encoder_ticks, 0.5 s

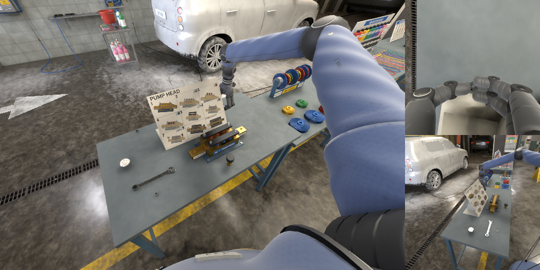R joints 101 33 -124 67 -66 21 -80, 946 -390 49, -1 3 -100, -91 -41 0, 3, tips 0 -15 158, 15 11 160, -15 11 160. Torso joints 720. Base. Head -15 46. Camera 137 -27 696, 66 -18 -73, -26 -97 0
3193,2428,633,2806,1295,2286,1142,3,0,-15,158,15,11,160,-15,11,160,720,0,0,2048,1878,2573

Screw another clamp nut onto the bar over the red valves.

3245,2418,591,2814,1188,2318,1086,0,0,-11,156,15,7,158,-15,7,158,720,0,0,2048,1878,2573
